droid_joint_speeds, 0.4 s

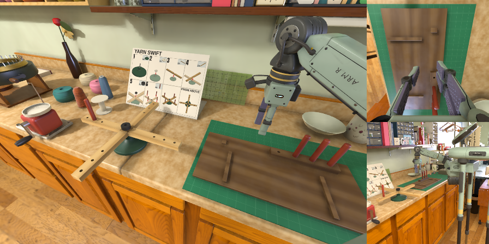R joints 60 111 -67 96 -65 109 -45, 679 -56 148, 0 1 -100, 100 1 0, 40. Torso joints 617. Base. Camera 236 33 445, 74 30 -61, 38 -93 0

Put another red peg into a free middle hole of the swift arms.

[0.26, 0.02, -0.17, -0.42, -0.14, 0.00, -0.73, 0.67, 0.004, 0.000, 0.000, 0.000]
